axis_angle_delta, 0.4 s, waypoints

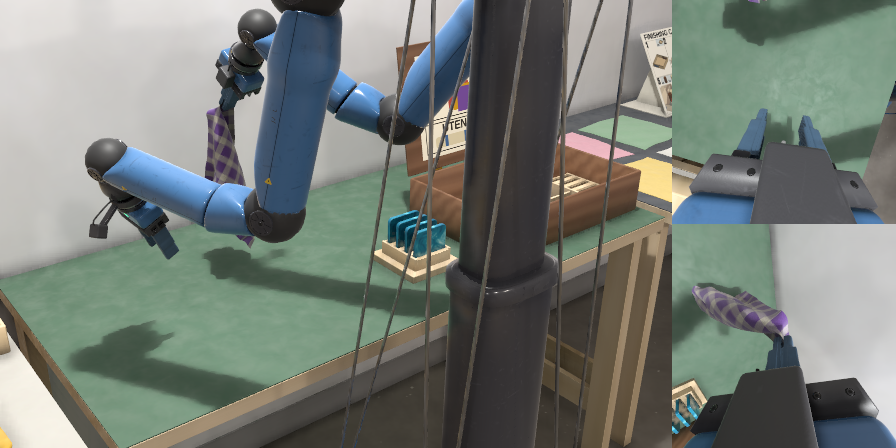R 617 64 1182, 62 0 -78, 78 13 62, 2. L 445 317 991, 15 -42 -90, -99 -12 -11, 47. Base. Camera -880 863 1678, 74 -53 -42, -59 -81 -1

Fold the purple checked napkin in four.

right position: 4.4 2.1 -2.3; rotation: -0.50 -0.40 0.77 3.3; gripper: 0.3
left position: -0.4 0.9 -0.7; rotation: 0.89 -0.20 -0.41 15.1; gripper: 4.2
base: 0.0 0.0 0.0
